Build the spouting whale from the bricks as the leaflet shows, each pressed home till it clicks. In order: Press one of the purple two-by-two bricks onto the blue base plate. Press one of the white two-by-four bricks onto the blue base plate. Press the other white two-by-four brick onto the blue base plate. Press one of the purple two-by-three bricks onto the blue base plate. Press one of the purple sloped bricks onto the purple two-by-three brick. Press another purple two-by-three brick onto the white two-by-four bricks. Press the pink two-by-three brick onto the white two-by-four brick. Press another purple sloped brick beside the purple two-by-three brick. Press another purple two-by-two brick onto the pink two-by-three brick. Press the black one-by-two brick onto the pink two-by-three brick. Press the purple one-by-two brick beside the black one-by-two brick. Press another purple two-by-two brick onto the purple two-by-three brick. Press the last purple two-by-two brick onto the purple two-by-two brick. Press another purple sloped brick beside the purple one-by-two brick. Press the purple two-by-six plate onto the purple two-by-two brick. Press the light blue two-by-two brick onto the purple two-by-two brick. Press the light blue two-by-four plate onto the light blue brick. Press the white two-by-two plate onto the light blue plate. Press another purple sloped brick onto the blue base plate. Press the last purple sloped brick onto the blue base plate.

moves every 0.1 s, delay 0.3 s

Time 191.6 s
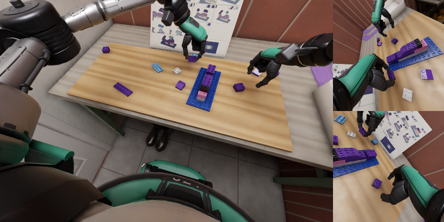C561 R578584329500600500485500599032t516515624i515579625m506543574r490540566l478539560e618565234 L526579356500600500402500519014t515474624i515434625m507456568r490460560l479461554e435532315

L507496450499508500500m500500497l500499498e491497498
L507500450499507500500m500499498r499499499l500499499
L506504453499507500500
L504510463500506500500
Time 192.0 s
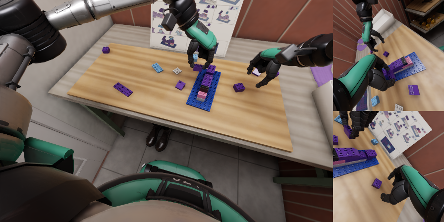C561 R578584329500600500485500599032t516515624i515579625m506543574r490540566l478539560e617565234 L529576336500600500405500530014t515474624i515434625m507456565r491459557l479460552e430530314

L503514475499505500500m500499499r500499499l500499499
L502514487499503500500
L501510495
L500506500
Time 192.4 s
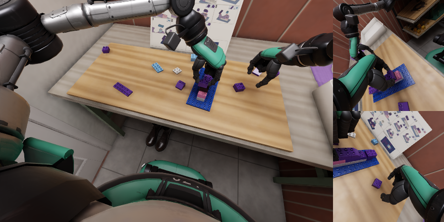C561 R578584329500600500485500599032t516515624i515579625m506543574r490540566l478539560e617565234 L531580320500600500407500538015t515474624i515434625m507455563r490458557l478459551e428532314

L500504500
L500502500
L500502500
hold
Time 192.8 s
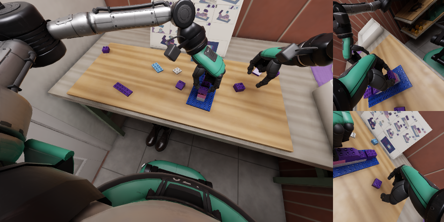C561 R578584329500600500485500599032t516515624i515579625m506543574r490540566l478539560e617565234 L531583319500600500408500539015t515474624i515434625m507455563r490458556l478458551e428533314

hold
hold
hold
hold
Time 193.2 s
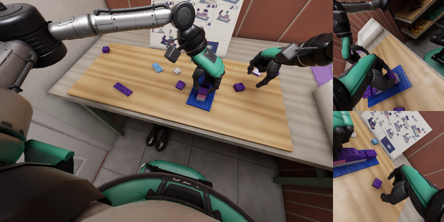C561 R578584329500600500485500599032t516515624i515579625m506543574r490540566l478539560e617565234 L531583319500600500408500539015t515474624i515434625m507455563r490458556l478458551e429534314

L501501502500501499500
L503503504501502498500
L503504503e501500500
L501503501
L500503500
L500504500
L500504500
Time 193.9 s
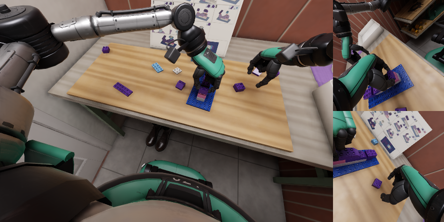C561 R578584329500600500485500599032t516515624i515579625m506543574r490540566l478539560e617565234 L532585320502600500409501541015t515474624i515434625m507455563r490458556l478458551e429534314

hold
hold
L500502500
hold
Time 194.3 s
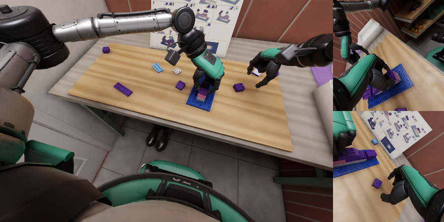C561 R578584329500600500485500599032t516515624i515579625m506543574r490540566l478539560e618565234 L532586320502600501409502541015t515474624i515434625m507455563r490458556l478458551e429535314

hold
L500504500
L500506500
L500507500
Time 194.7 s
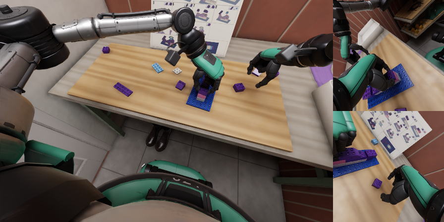C561 R578584329500600500485500599032t516515624i515579625m506543574r490540566l478539560e618565234 L532586320502600501409502541015t516474624i515434625m507455563r490458556l478458551e429535314

L500508500
L500508500
hold
L500505500
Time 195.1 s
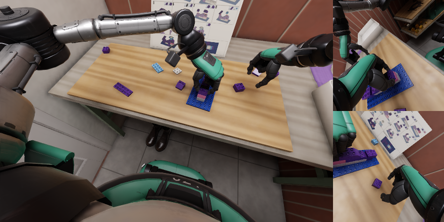C561 R578584329500600500485500599032t516515624i515579625m506543574r490540566l478539560e618565235 L532587320502600501409502541015t516474624i515434625m507455563r490458556l478458551e430535314

L499503500
hold
L500503500
hold
hold
